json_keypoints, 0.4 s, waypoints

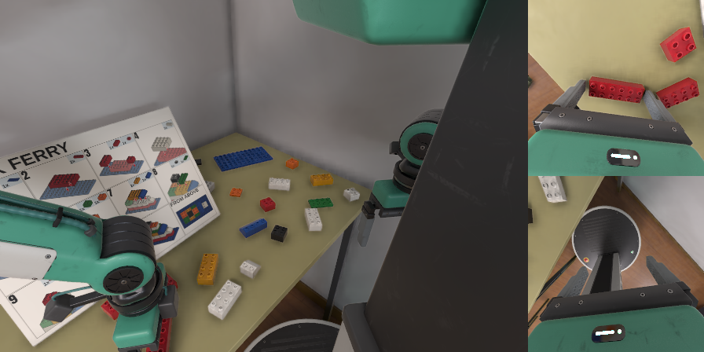R 123 -101 108, 0 0 -100, 0 -100 0, 110. L 32 335 20, 0 1 -100, 100 5 0, 110. Base. Camera -204 190 491, 82 -11 -56, -12 -99 1
{"right": {"points": [122.9, -101.2, 228.1, 122.8, -36.3, 108.1, 122.8, -166.3, 108.2]}, "left": {"points": [31.4, 333.7, 140.4, 96.4, 337.9, 20.4, -33.4, 331.9, 20.3]}, "base": [0.0, 0.0, 0.000]}

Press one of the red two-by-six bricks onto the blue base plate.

{"right": {"points": [123.0, -101.2, 228.2, 122.9, -36.2, 108.2, 122.9, -166.2, 108.2]}, "left": {"points": [31.3, 334.4, 140.7, 81.3, 338.0, 20.7, -18.6, 333.4, 20.6]}, "base": [-0.1, 0.0, 0.000]}
